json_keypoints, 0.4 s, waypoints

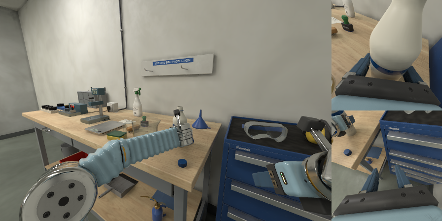R 399 -35 985, 67 33 -67, 46 -89 2, 46. L 613 301 961, 84 42 -34, 45 -89 0, 84. Camera 52 48 1209, 84 50 -21, 51 -86 0
{"right": {"points": [319.0, -74.5, 1065.7, 383.6, -5.9, 984.3, 414.1, -64.8, 985.9]}, "left": {"points": [512.5, 250.2, 1001.6, 636.6, 254.4, 960.8, 590.1, 347.1, 960.7]}}

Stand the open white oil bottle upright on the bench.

{"right": {"points": [319.1, -74.4, 1065.7, 383.7, -5.9, 984.4, 414.2, -64.8, 986.0]}, "left": {"points": [509.8, 249.4, 1002.1, 636.2, 249.1, 961.5, 585.1, 351.0, 961.4]}}
